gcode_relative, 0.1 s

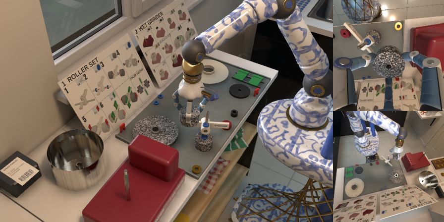R 404 331 1082, -1 1 -100, 58 82 0, 63, tips 0 -39 143, 35 21 143, -34 20 142. Base. Camera -33 1182 1961, 39 -63 -67, -84 -54 1

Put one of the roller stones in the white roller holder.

G91 G1 X-1.0 Y-12.7 Z11.6 A0.0 B0.0 C0.0 S48.3
